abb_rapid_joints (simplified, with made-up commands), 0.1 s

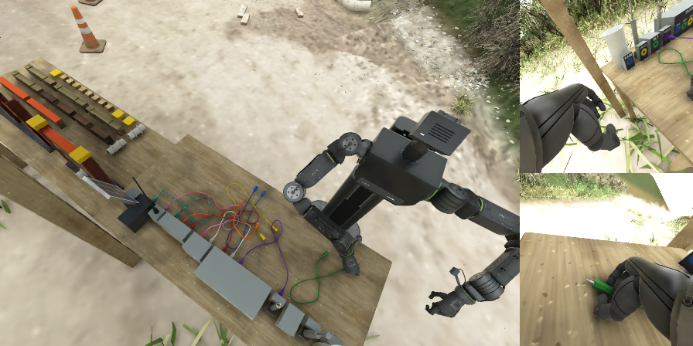R joints 50 23 -88 104 44 -45 41, 363 101 -1, -27 22 -94, 63 77 0, 8, tips 15 24 91, 15 54 92, 5 36 63, -8 34 55, -18 33 50. L joints 107 105 -115 129 80 -47 26, 388 351 173, -2 -26 -97, -100 9 0, 15, tips 14 -20 90, 14 -59 91, 5 -36 62, -8 -34 55, -18 -33 50. Torso joints 752. Base. Camera 863 -221 1182, -48 -23 -85, -56 83 9
T_ROB_R: MoveAbsJ [49.8,23.1,-88.5,104.3,43.9,-44.5,41.5], v10, fine, tool0;
T_ROB_R: g_MoveTo 8.5;
T_ROB_R: Set_thumb [14.8,24.1,90.6];
T_ROB_R: Set_index [14.7,53.9,91.6];
T_ROB_R: Set_middle [5.3,36.4,62.7];
T_ROB_R: Set_ring [-8.2,34.0,55.4];
T_ROB_R: Set_little [-18.1,32.6,50.0];
T_ROB_L: MoveAbsJ [106.9,105.5,-114.7,129.4,80.3,-46.8,25.7], v10, fine, tool0;
T_ROB_L: g_MoveTo 15.4;
T_ROB_L: Set_thumb [14.2,-19.7,90.5];
T_ROB_L: Set_index [14.2,-59.1,91.3];
T_ROB_L: Set_middle [5.3,-36.3,62.1];
T_ROB_L: Set_ring [-8.0,-33.8,55.2];
T_ROB_L: Set_little [-18.1,-33.3,49.9];
Set_torso [751.6];
Set_base [0.0,0.0,0.0];

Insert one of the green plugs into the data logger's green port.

T_ROB_R: g_MoveTo 5.3;
T_ROB_R: Set_thumb [15.0,24.7,90.6];
T_ROB_R: Set_index [15.7,48.9,91.6];
T_ROB_R: Set_middle [5.3,36.4,63.0];
T_ROB_R: Set_ring [-9.0,34.1,55.4];
T_ROB_R: Set_little [-17.8,32.7,49.7];
T_ROB_L: g_MoveTo 15.5;
T_ROB_L: Set_thumb [14.3,-19.3,90.5];
T_ROB_L: Set_middle [5.3,-36.2,62.4];
T_ROB_L: Set_ring [-8.0,-33.8,54.5];
T_ROB_L: Set_little [-18.0,-33.3,50.0];
Set_base [0.2,-0.1,0.0];
